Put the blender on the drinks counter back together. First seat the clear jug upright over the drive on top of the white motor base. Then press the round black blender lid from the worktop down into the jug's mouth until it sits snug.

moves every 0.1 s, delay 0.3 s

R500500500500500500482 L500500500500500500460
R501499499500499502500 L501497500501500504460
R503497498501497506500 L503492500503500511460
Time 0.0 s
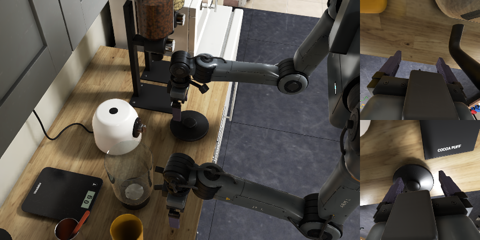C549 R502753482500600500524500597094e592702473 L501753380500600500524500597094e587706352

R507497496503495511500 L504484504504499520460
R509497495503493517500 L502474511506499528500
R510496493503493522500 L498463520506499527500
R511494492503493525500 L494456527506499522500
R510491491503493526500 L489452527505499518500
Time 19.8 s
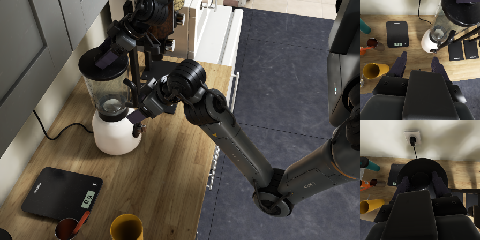C549 R444674460429571499498500600061e545624514 L474680415444578529546500589066e561700365

R510487500
R520486500500499500500
R532491500500496500500e513495521
R541495500500493500500
R544497500500490500500
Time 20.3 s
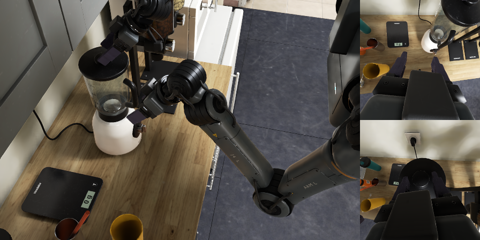C549 R447669460429571499498500600061e546623515 L474680415444578529546500589066e561700365

R540499499500490499500
R534500499500491499500
R523500499500494500500
R510500500
hold
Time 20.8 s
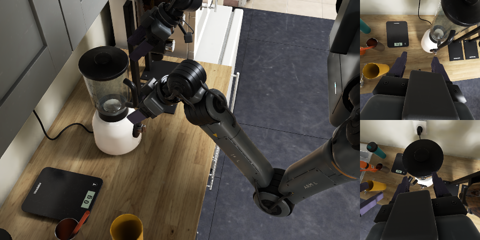C549 R470667460430571487481500598061e558623531 L474680415444578529546500589066e561700365

hold
hold
hold
hold
hold
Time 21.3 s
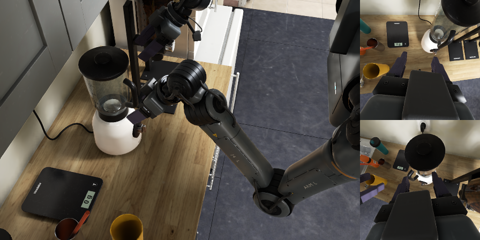C549 R473667460431571486480500598061e560623532 L474680415444578529546500589066e561700365

hold
hold
hold
hold
hold
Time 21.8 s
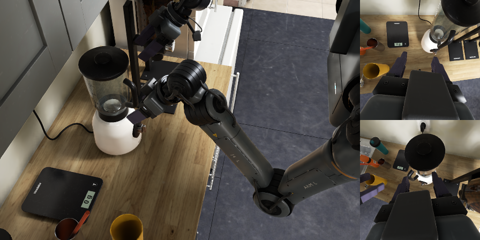C549 R473667460431571486480500598061e560623532 L474680415444578529546500589066e561700365

done
